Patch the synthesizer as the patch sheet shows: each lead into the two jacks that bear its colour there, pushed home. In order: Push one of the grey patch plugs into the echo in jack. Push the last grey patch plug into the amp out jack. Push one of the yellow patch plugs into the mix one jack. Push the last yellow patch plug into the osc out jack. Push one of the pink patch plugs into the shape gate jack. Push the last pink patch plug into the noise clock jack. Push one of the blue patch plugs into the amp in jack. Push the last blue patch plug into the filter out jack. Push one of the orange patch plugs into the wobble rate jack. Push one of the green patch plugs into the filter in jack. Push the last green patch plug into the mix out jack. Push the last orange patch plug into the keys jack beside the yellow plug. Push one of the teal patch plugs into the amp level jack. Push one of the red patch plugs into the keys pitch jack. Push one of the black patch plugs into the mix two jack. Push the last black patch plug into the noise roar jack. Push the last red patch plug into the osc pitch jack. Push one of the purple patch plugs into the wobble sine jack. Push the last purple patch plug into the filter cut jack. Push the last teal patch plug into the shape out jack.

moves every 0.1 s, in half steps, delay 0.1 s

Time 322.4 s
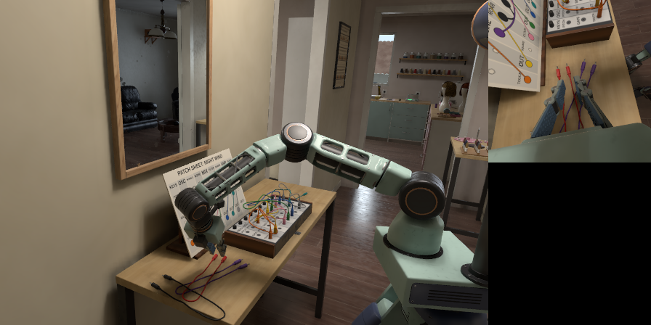C516 R483643493520577560595500468024e537555493

R514534542527498491500
R513536544530496490500
R511536538527496491500
R508536524517498496500e487524473
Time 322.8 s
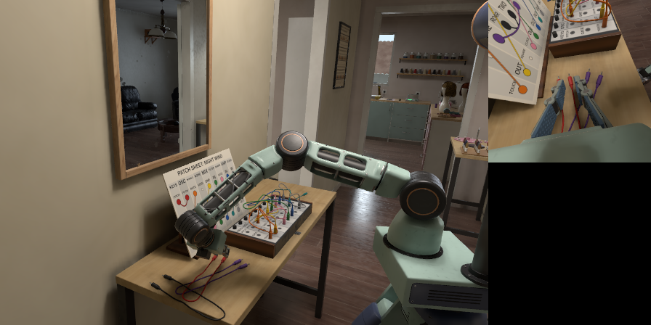C516 R485651502523562575596500470024e533563488

R505534510507498498500
R500524500
R500518500500500500500
R500510500
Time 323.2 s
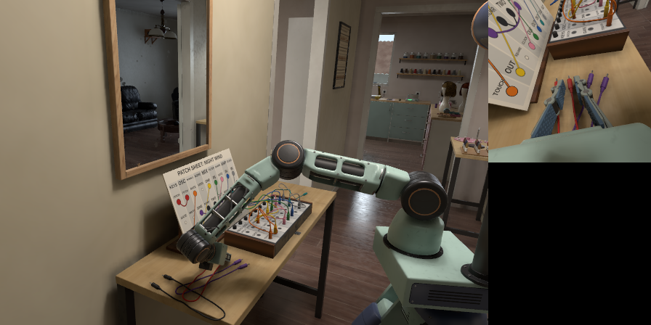C516 R486657504524558578596500471024e532566485

hold
hold
R500504500500500500476
R500502500
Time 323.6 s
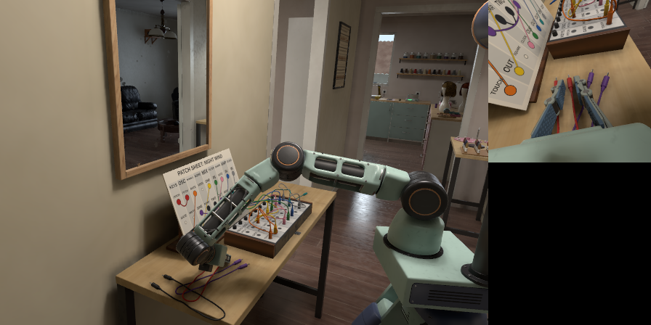C516 R486657504524557579596500471024e532566485

hold
hold
hold
hold
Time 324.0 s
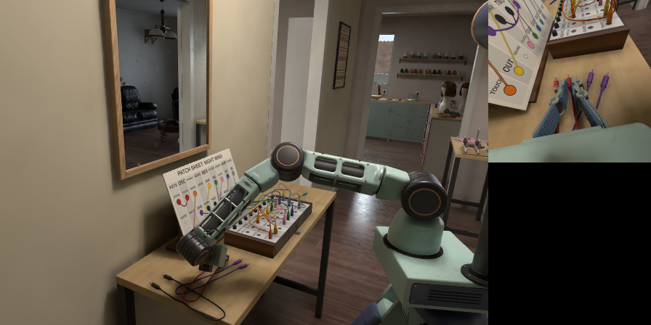C516 R486657504524557578596500471010e532566485

R500486500497500501500
R500466500497502503500
R503442503492508503500
R507428505487514506500e520450531
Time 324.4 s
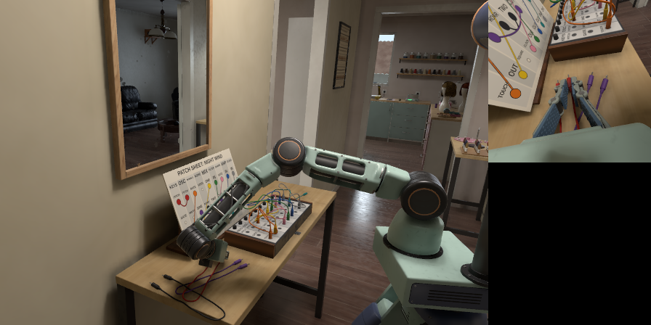C516 R486650505524560576595501469010e534560487

R510422508482520508500
R512418509479526511500
R510422508477528510500
R510420508476528512500
